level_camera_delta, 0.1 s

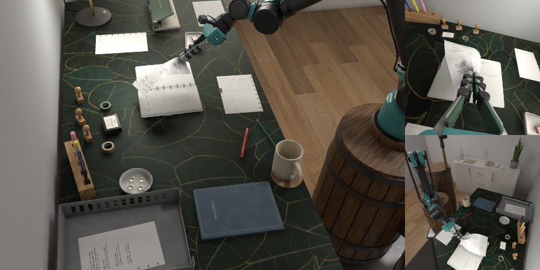R -35 957 1318, -73 67 -13, -18 0 98, 1. Camera 1109, 2 72 70, 100 -3 0

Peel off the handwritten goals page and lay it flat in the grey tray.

R491476495500500500499
